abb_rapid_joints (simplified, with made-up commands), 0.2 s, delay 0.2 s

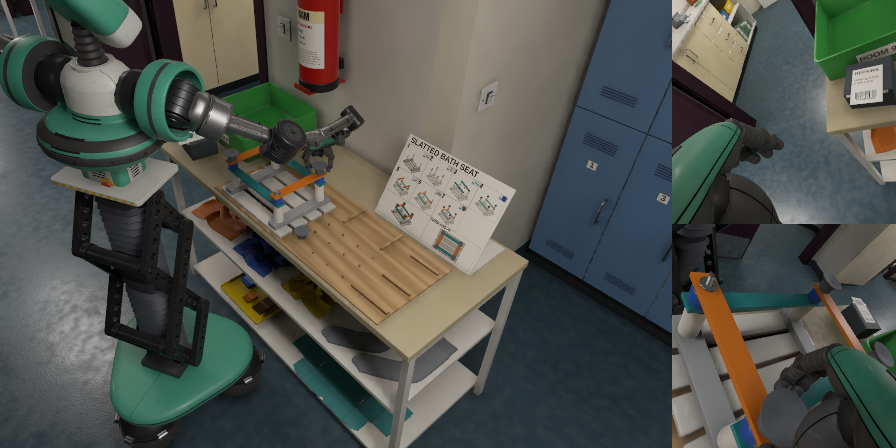R joints 38 48 -31 51 90 -95 -112, 438 -415 175, 0 1 -100, -16 99 1, 47, tips 15 16 124, 24 78 126, 6 78 125, -10 40 66, -22 39 60. L joints 28 121 -54 138 59 -26 54, 329 379 331, 0 0 -100, -100 -1 0, 96, tips 15 12 123, 21 -106 124, 4 -106 125, -13 -107 122, -28 -104 102. Torso joints 420. Base. Camera -978 -985 1220, 72 26 -65, 35 -94 2
T_ROB_R: MoveAbsJ [38.4,47.7,-30.9,50.6,90.5,-95.0,-112.1], v10, fine, tool0;
T_ROB_R: g_MoveTo 46.8;
T_ROB_R: Set_thumb [15.1,16.1,124.0];
T_ROB_R: Set_index [23.9,78.0,125.8];
T_ROB_R: Set_middle [6.1,77.8,125.5];
T_ROB_R: Set_ring [-9.6,40.1,65.7];
T_ROB_R: Set_little [-21.6,39.0,59.5];
T_ROB_L: MoveAbsJ [28.4,121.0,-53.8,137.8,58.5,-26.5,53.9], v10, fine, tool0;
T_ROB_L: g_MoveTo 96.0;
T_ROB_L: Set_thumb [15.1,12.0,123.1];
T_ROB_L: Set_index [21.1,-105.7,124.2];
T_ROB_L: Set_middle [4.0,-106.2,125.3];
T_ROB_L: Set_ring [-12.5,-106.9,121.5];
T_ROB_L: Set_little [-28.1,-104.4,102.2];
Set_torso [419.8];
Set_base [0.0,0.0,0.0];

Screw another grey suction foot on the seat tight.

T_ROB_R: MoveAbsJ [38.3,47.8,-30.9,50.8,90.4,-95.0,-111.8], v10, fine, tool0;
T_ROB_R: g_MoveTo 25.1;
T_ROB_R: Set_thumb [15.2,24.7,124.1];
T_ROB_R: Set_index [23.9,69.1,125.3];
T_ROB_R: Set_middle [6.0,69.3,125.0];
T_ROB_R: Set_ring [-9.6,40.1,65.5];
T_ROB_R: Set_little [-21.4,39.0,59.0];
T_ROB_L: MoveAbsJ [28.4,121.1,-53.9,137.8,58.6,-26.3,53.9], v10, fine, tool0;
Set_base [-0.2,0.0,0.0];
